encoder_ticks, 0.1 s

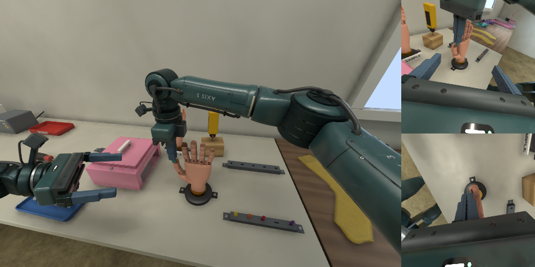R joints 100 -3 -88 68 -81 96 -8, 467 79 181, -1 -1 -100, 98 -18 -1, 1. L joints 86 93 -97 124 -15 39 -90, 381 209 199, 31 -93 -22, -95 -31 0, 110. Torso joints 265. Base. Camera 119 -1 475, 85 -1 -53, -1 -100 0
3191,2019,1050,2821,1131,3141,1952,1,3026,3102,940,3457,1879,2496,1028,110,265,0,0,2048

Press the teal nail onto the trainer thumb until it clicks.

3189,2020,1048,2816,1127,3138,1945,0,3026,3102,940,3457,1879,2496,1028,110,265,0,0,2048
